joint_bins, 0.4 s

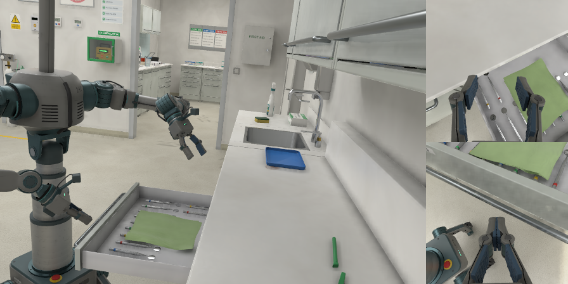R joints 52 67 -83 133 -142 33 24, 386 -124 32, 42 62 -67, 83 -56 0, 0. L joints 80 51 -69 120 -134 80 61, 578 196 233, 73 -6 -69, -9 -100 0, 60. Torso joints 310. Base. Camera 1228 -784 609, -49 83 -27, 84 53 9

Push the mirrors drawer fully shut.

128 128 128 128 129 127 127 0 128 129 128 129 128 128 128 159 128 128 128 128
